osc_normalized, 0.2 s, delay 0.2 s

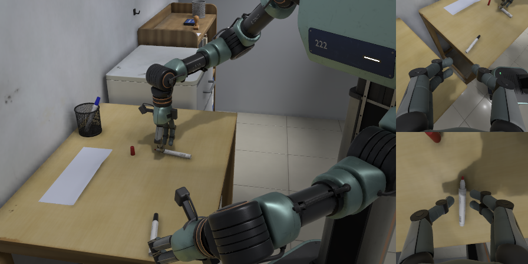R 362 -451 37, 0 0 -100, -79 -61 1, 28, tips 0 -23 145, 12 22 146, -12 22 146. L 638 65 179, 0 -75 -67, -100 0 1, 34, tips 0 27 146, 12 -25 147, -12 -25 147. Camera 894 516 690, -50 -72 -48, -82 57 0

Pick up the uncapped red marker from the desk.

[0.001, 0.000, -0.028, 0.003, 0.003, -0.043, 0.54, 0.000, 0.000, 0.000, 0.000, 0.000, 0.000, 0.000, 0.000, 0.000, 0.000, 0.000, 0.000, 0.000, 0.000, 0.000, 0.46, 0.000, 0.000, 0.000, 0.000, 0.000, 0.000, 0.000, 0.000, 0.000]
